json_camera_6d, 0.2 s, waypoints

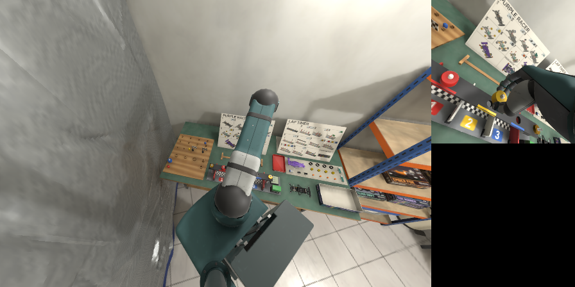R 167 163 975, 1 61 80, 35 -75 56, 25, tips 14 26 124, 24 65 125, 5 67 125. Base. Camera 1053, 0 -59 -81
{"arm": {"position": [0.167, 0.163, 0.975], "rotation": [-0.936, -0.272, 0.224, 0.352, -0.748, 0.563], "gripper": 0.025, "thumb": [0.014, 0.026, 0.124], "index": [0.024, 0.065, 0.125], "middle": [0.005, 0.067, 0.125]}, "base": [0.000, 0.000, 0.000]}

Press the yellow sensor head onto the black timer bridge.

{"arm": {"position": [0.174, 0.172, 0.985], "rotation": [-0.931, -0.279, 0.234, 0.364, -0.752, 0.549], "gripper": 0.010, "thumb": [0.018, 0.054, 0.114], "index": [0.022, 0.050, 0.120], "middle": [0.006, 0.055, 0.120]}, "base": [0.000, 0.000, 0.000]}
